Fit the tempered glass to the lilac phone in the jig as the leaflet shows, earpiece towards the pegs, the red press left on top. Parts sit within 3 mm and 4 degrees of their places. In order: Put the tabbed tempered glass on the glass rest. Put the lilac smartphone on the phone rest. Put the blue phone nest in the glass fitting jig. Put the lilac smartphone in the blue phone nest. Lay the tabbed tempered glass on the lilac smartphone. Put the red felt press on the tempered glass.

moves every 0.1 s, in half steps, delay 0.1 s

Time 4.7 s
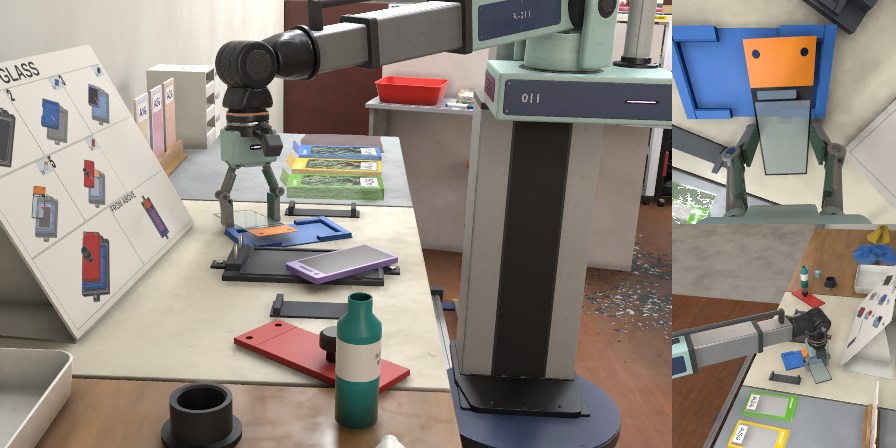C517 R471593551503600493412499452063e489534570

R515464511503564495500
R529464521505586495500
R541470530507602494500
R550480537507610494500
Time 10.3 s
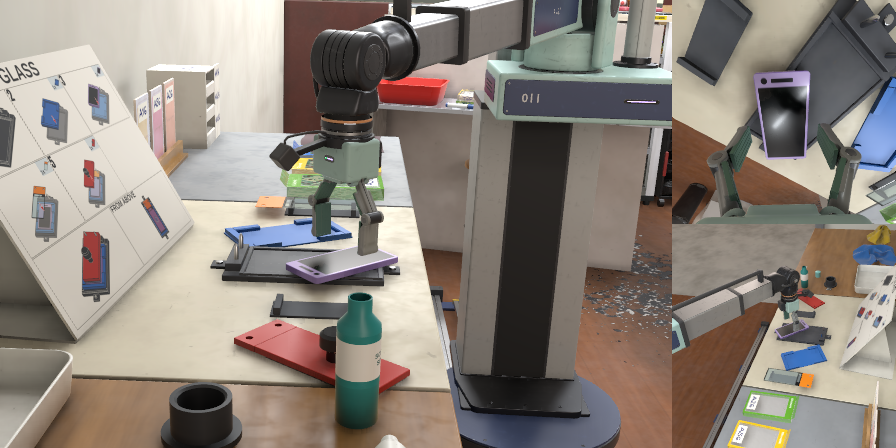C517 R505587502500600500438500578081e519528522

R500526500
hold
hold
hold
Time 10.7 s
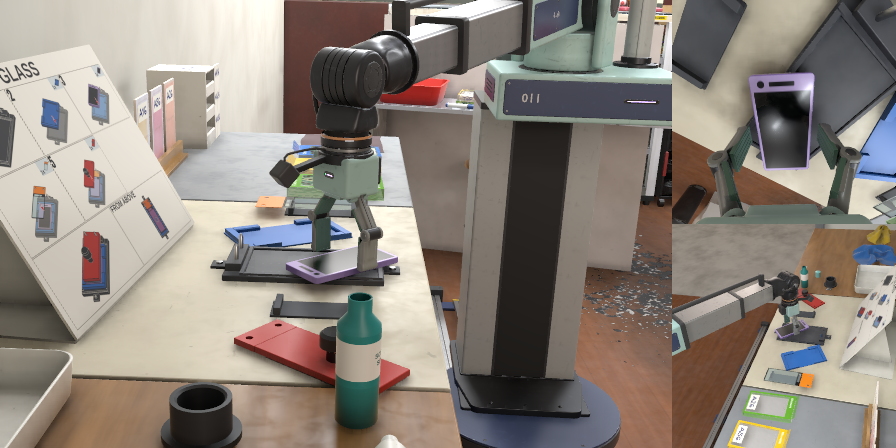C517 R505591502500600500438500578081e519532522

hold
R500502500500498500478
hold
hold
hold
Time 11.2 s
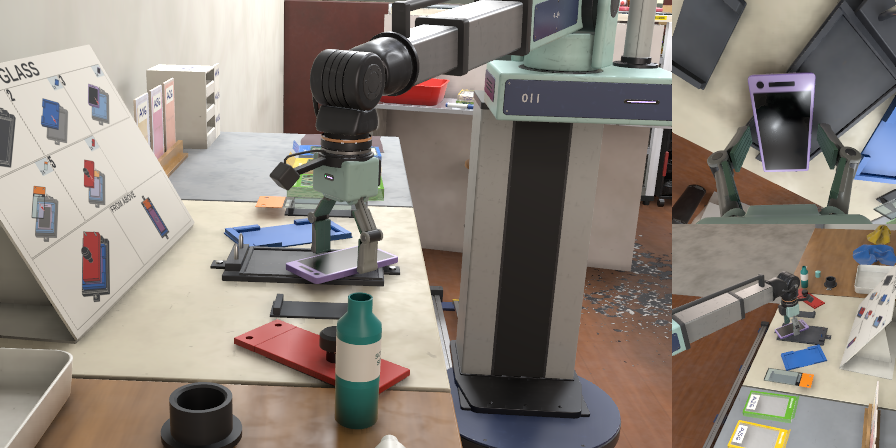C517 R505592502500600500437500578077e519532522

hold
hold
R498498500500502500491
R498486500500504500500
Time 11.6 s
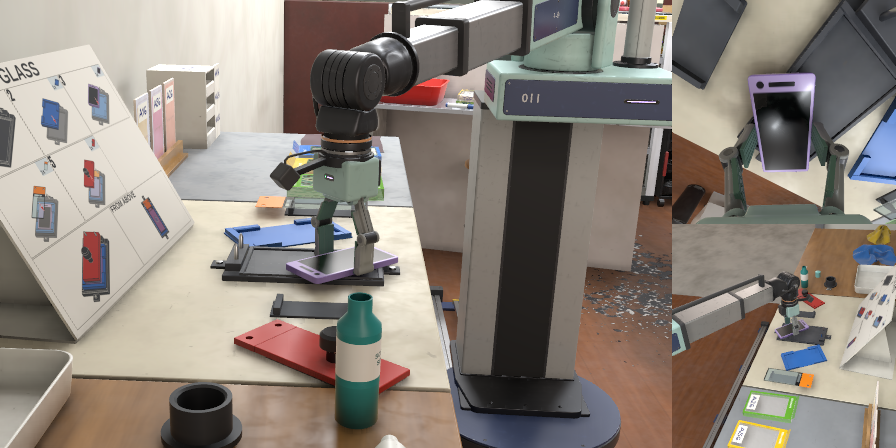C517 R505592502500600500437500578067e519532522

R497474496500508500500
R496460482500518500500
R490456463500530500500
R485462444500540500500
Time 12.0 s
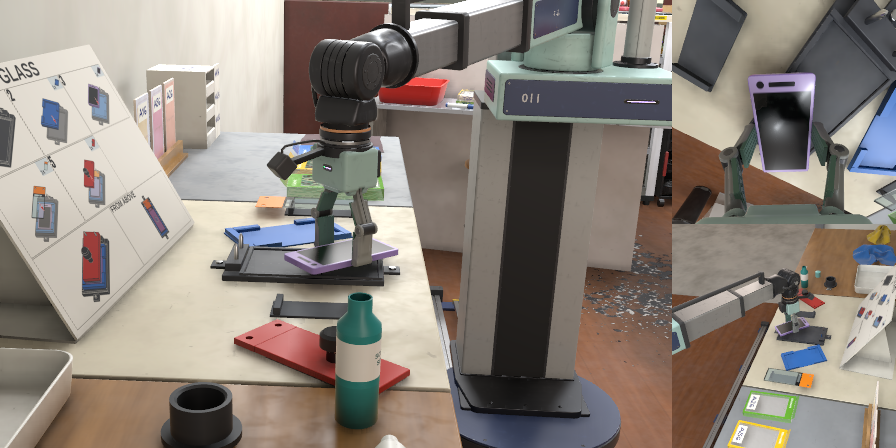C517 R505588500500600500442500582067e519530522

R479474429500544500500
R478486421500546500500
R479494417500548500500
R479498415500548500500
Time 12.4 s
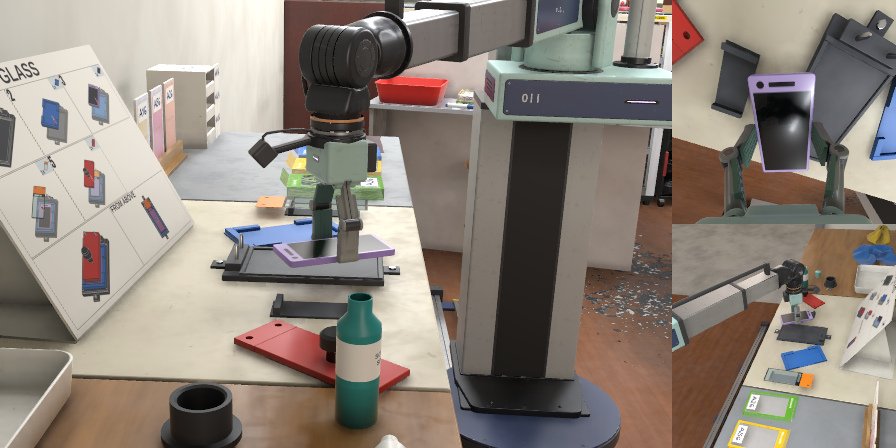C517 R502584489500600500464500593067e516525512

R477502417500548500500
R478508421500546500500
R479514429498542500500
R485524446498534500500
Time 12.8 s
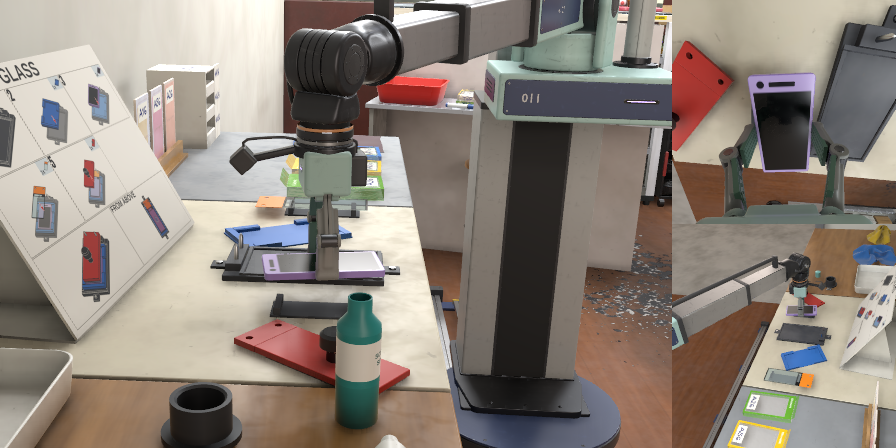C517 R498584476500600500489500599067e512526499

R491534465498526500500
R497536484
R499530494
R500518498
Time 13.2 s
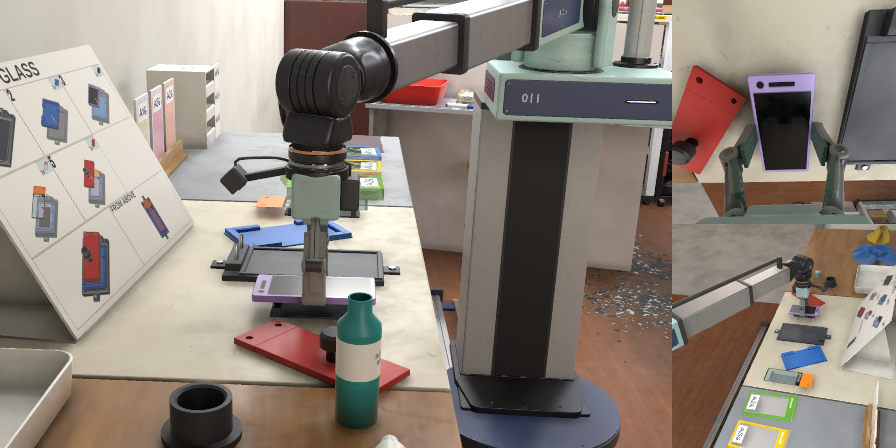C517 R497590470500600500503500600067e510530492

hold
R500502500
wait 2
R500500500502500500515
hold
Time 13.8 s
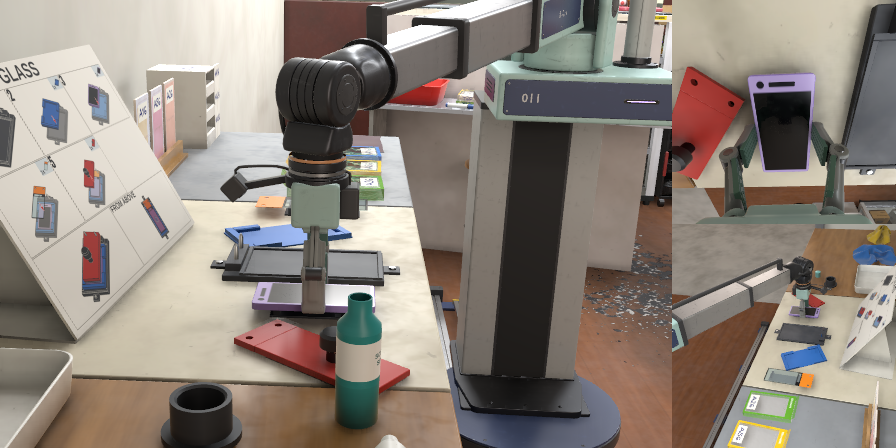C517 R497591470500600499504501600067e510532492

hold
hold
hold
hold
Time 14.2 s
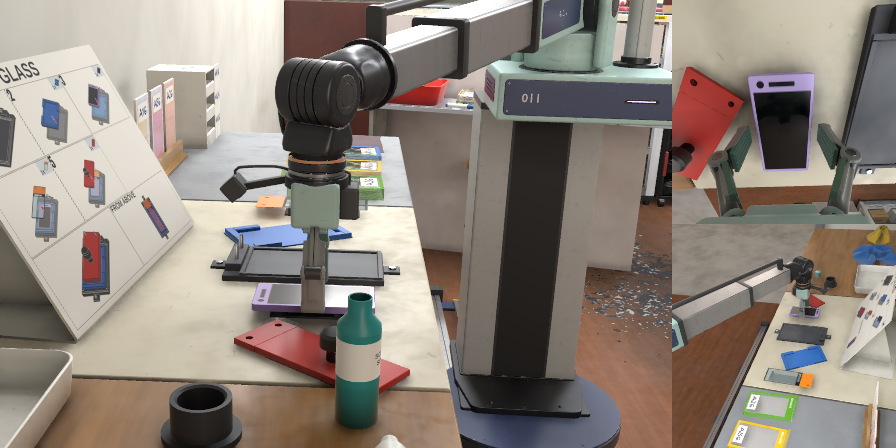C517 R497591470500600500504500600082e510532491

R500488500
R500468500
R501448516500496500514
R501432543500490500500
